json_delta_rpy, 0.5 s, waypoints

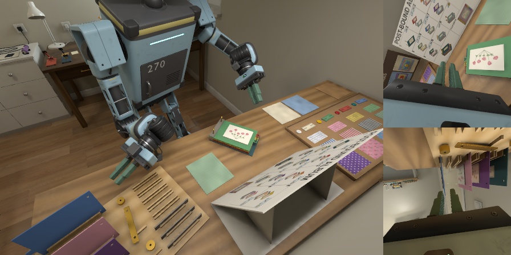R 423 -435 119, 13 -95 -28, 98 16 -8, 16. L 531 127 183, 76 -37 -54, -62 -13 -78, 10. Base. Camera 803 -449 600, -55 47 -69, 67 74 -3

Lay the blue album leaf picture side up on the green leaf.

{"right": {"position": {"x": 0.0, "y": -71.5, "z": -20.6}, "rotation": {"roll": 6.0, "pitch": -4.8, "yaw": -9.2}}, "left": {"position": {"x": 0.0, "y": -0.1, "z": -0.1}}}
